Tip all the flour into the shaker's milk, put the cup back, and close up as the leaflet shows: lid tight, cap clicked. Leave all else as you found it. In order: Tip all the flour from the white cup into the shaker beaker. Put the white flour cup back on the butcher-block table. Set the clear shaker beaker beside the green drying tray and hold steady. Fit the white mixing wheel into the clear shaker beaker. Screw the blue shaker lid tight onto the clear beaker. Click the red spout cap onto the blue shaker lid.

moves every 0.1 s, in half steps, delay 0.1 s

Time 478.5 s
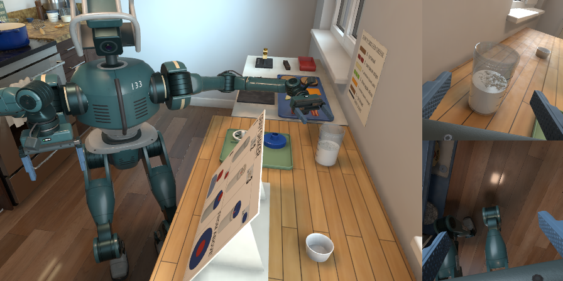C531 R399623414500600500407500463110e325582421 L598630500523521405403499476100e518624584

hold
hold
L501510492498500499510
L503522480
L508532467
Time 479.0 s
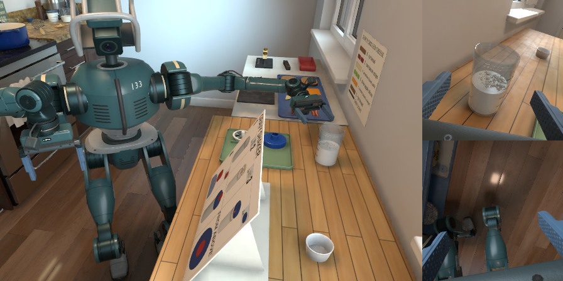C531 R399623414500600500407500463110e325582421 L598630500523521405403499476105e518624584

L507542456
L509544452501500498500
L511540451
L511536451e520524469
L511530451e520524467
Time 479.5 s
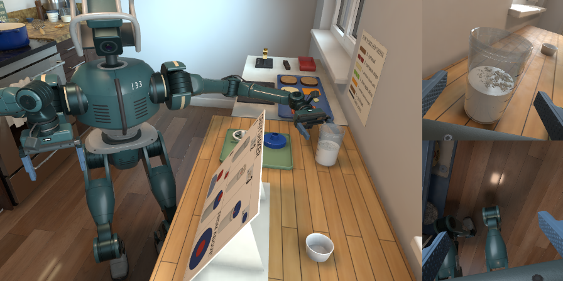C531 R399623414500600500407500463110e325582421 L600640488523520405403500477110e523627578

L511524457e518512473
L508520465e516502478
L507516475e512502483
L504510482e509502488
hold
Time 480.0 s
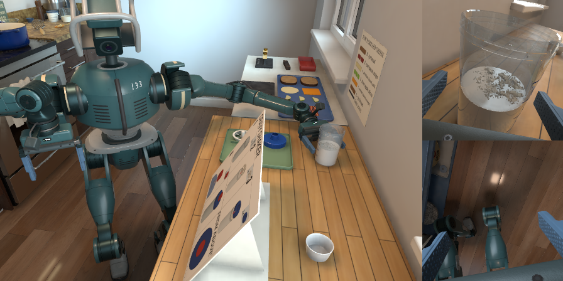C531 R399623414500600500407500463110e325582421 L603647477523520405403500477110e528631571

hold
L500500500
hold
L500500500500500500460
L500500500500500500460
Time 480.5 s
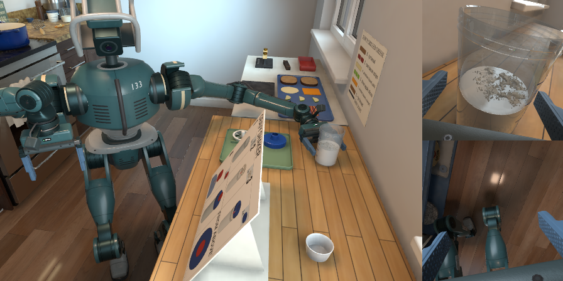C531 R399623414500600500407500463110e325582421 L603647476523520405403500477110e528631570

L500500500500500500460
L500500500500500500460
L500498500500500500460
L500500500500500500460
L500498500500500500490
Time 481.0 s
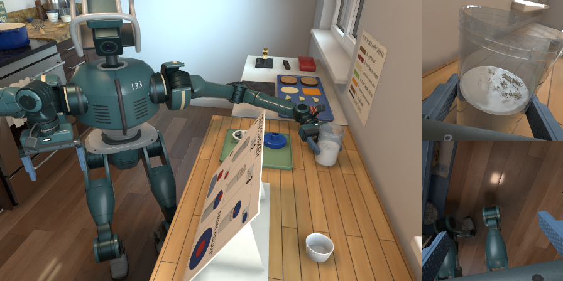C531 R399623414500600500407500463110e325582421 L603647476523520405403500477077e528631570

L500492500500500500490
L496484499500500500490
L482472491500502500500
L463464485500504500500
L438462478500508500500
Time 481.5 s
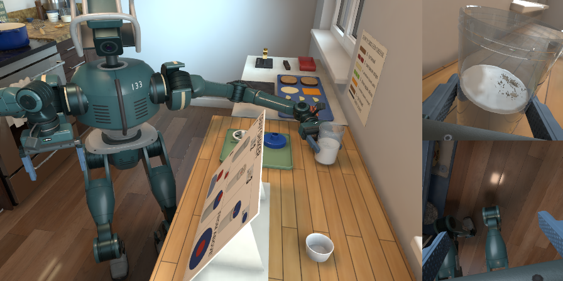C531 R399623414500600500407500463110e325582421 L602645475523521405403500477077e528629571

L421464472498510499500
L410464467498512499500
L405464468500512500500
L403466469500512500500
L404470472498514499500
